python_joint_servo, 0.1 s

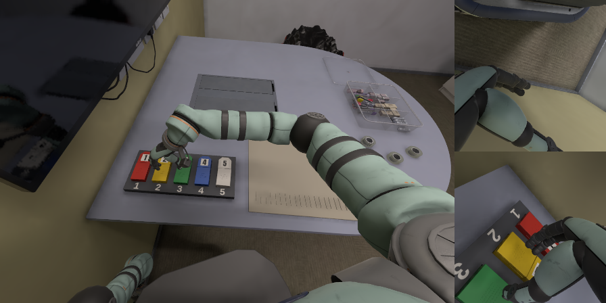R joints 71 30 -65 94 -134 71 165, 473 47 832, -4 -9 -99, 34 94 -10, 55, tips 13 6 104, 18 74 106, 4 74 106. L joints 24 1 -1 11 11 -89 1, 110 305 468, -80 60 -5, 8 19 98, 81, tips 13 10 103, 18 -89 104, 3 -90 105. Torso joints 214. Base. Head -17 46. Camera 153 -23 1326, 54 -21 -82, -29 -96 5
right.servo_j([1.247, 0.524, -1.142, 1.637, -2.342, 1.237, 2.884])
right.gripper.move(0.055)
right.move_thumb(0.013, 0.006, 0.104)
right.move_index(0.018, 0.074, 0.106)
right.move_middle(0.004, 0.074, 0.106)
left.servo_j([0.427, 0.016, -0.018, 0.191, 0.186, -1.549, 0.020])
left.gripper.move(0.081)
left.move_thumb(0.013, 0.010, 0.103)
left.move_index(0.018, -0.089, 0.104)
left.move_middle(0.003, -0.090, 0.105)
torso.move(0.214)
base.move(0.000, 0.000, 0.000)
head.move(-0.300, 0.799)

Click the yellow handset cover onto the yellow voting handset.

right.servo_j([1.283, 0.613, -1.107, 1.778, -2.322, 1.322, 2.918])
right.gripper.move(0.054)
right.move_index(0.018, 0.073, 0.105)
right.move_middle(0.004, 0.073, 0.105)
left.servo_j([0.426, 0.015, -0.018, 0.191, 0.186, -1.549, 0.020])
